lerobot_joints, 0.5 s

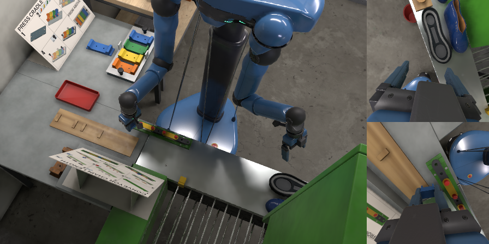R joints -4 0 116 0 -112 108, 431 -192 87, 7 0 -100, -97 24 -6, 33. L joints 68 -9 143 0 -113 0, 195 511 195, 13 35 -93, 93 -36 -1, 94. Torso joints 655. Base. Camera 930 333 1589, -39 -20 -90, -51 86 4
{"right_j1.pos": -3.9, "right_j2.pos": -0.3, "right_j3.pos": 116.0, "right_j4.pos": 0.0, "right_j5.pos": -111.9, "right_j6.pos": 107.5, "right_grip.pos": 35, "left_j1.pos": 68.5, "left_j2.pos": -8.6, "left_j3.pos": 143.3, "left_j4.pos": -0.4, "left_j5.pos": -112.9, "left_j6.pos": 0.0, "left_grip.pos": 100, "t1.pos": 654.8, "forward.pos": 0.0, "left.pos": 0.0, "turn_left.pos": 0.0}

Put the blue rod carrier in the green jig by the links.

{"right_j1.pos": -23.2, "right_j2.pos": -7.5, "right_j3.pos": 122.3, "right_j4.pos": -1.5, "right_j5.pos": -109.5, "right_j6.pos": 106.4, "right_grip.pos": 0, "left_j1.pos": 68.5, "left_j2.pos": -8.6, "left_j3.pos": 143.4, "left_j4.pos": -0.4, "left_j5.pos": -113.0, "left_j6.pos": 0.0, "left_grip.pos": 100, "t1.pos": 654.8, "forward.pos": 0.0, "left.pos": -0.1, "turn_left.pos": 0.0}
